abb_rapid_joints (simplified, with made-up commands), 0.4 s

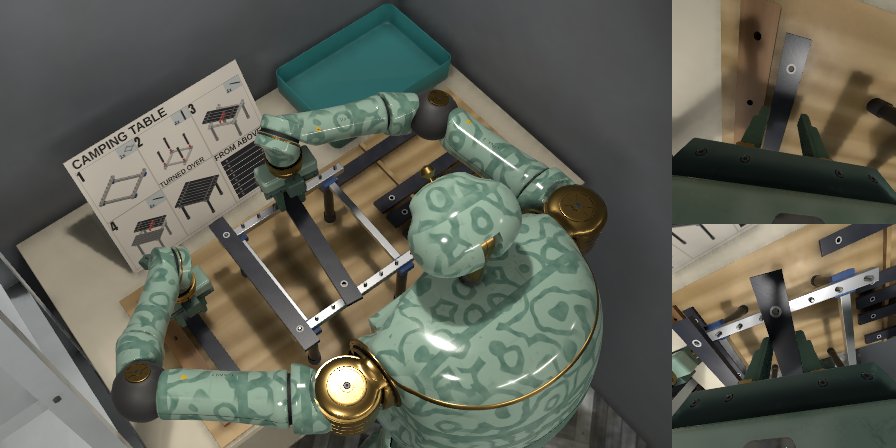R joints 98 0 -79 73 -136 126 38, 484 52 234, -2 -1 -100, -15 -99 1, 33. L joints 100 55 -114 97 -114 80 20, 486 321 66, 0 -1 -100, 0 -100 1, 41. Torso joints 326. Base. Camera -244 462 1557, 41 -29 -86, -62 -79 -3
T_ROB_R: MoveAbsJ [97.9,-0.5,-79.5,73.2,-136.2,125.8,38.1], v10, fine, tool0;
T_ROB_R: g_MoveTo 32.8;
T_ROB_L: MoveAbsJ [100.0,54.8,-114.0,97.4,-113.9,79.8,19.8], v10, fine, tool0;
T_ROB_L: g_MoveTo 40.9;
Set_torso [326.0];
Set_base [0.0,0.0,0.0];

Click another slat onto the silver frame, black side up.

T_ROB_R: MoveAbsJ [99.3,-11.7,-80.9,60.9,-134.7,122.4,32.0], v200, fine, tool0;
T_ROB_R: g_MoveTo 19.5;
